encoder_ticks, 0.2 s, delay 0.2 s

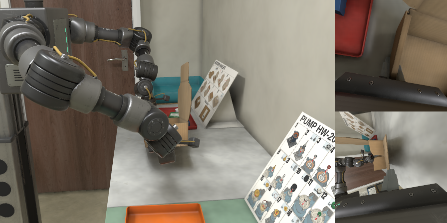R joints 72 67 -103 95 -24 42 -59, 475 -312 127, 8 87 -48, 16 -49 -86, 0. L joints 82 25 -120 109 -42 -33 -13, 490 118 21, 32 -22 -92, 2 -97 24, 9. Torso joints 781. Base. Camera 402 -1291 536, 8 96 -28, 100 -9 -2
2867,2814,876,3123,1777,2524,1375,0,2977,2329,688,3292,1566,1667,1904,9,781,0,0,2048

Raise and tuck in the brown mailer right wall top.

2804,2728,863,3112,1879,2478,1415,0,2949,2378,691,3301,1663,1653,1817,0,780,0,0,2048
